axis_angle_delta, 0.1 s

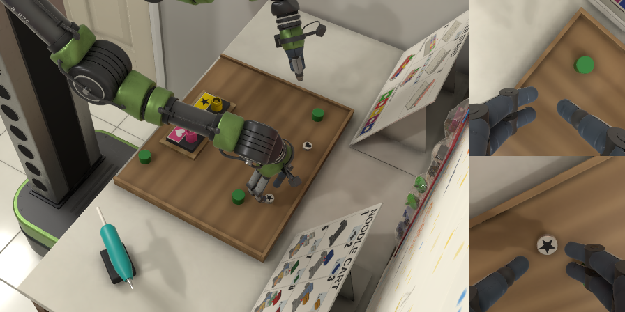R 682 -61 61, -3 -4 -100, -34 -94 4, 36, tips 0 -27 145, 12 26 147, -12 26 147. L 594 259 134, 21 15 -97, 56 -83 0, 19, tips 0 19 146, 12 -18 147, -12 -18 146. Base. Camera 962 -787 1201, -28 54 -80, 87 50 3

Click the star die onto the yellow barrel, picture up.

right position: 0.8 -0.4 -0.7; rotation: -0.09 -0.59 -0.80 0.8; gripper: 3.7; thumb: 0.0 0.0 0.0; index: 0.0 0.0 0.0; middle: 0.0 0.0 0.0
left position: 0.0 0.0 0.0; gripper: 2.0; thumb: 0.0 0.0 0.0; index: 0.0 -0.1 0.0; middle: 0.0 0.0 0.0
base: 0.0 0.0 0.0
